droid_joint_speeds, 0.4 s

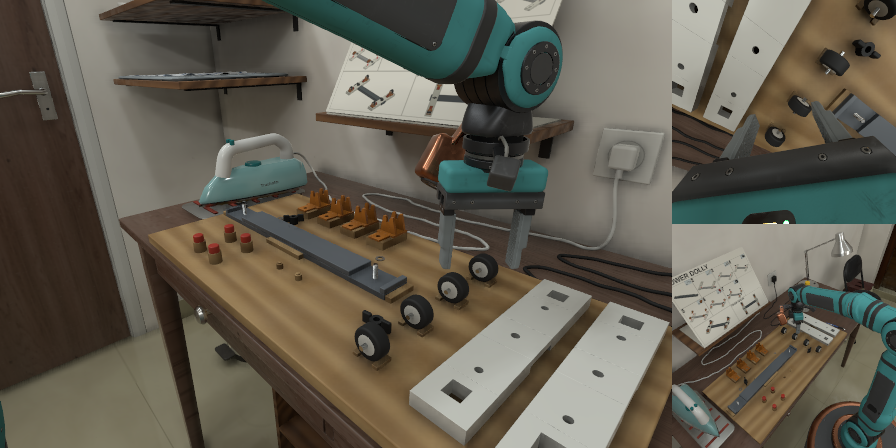R joints -3 0 111 0 69 -66, 636 31 852, 0 1 -100, -93 37 0, 74. Camera 315 -322 1084, 32 87 -38, 94 -35 -2

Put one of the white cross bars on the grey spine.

[0.31, 0.12, -0.17, 0.00, 0.03, 0.74, 0.33]
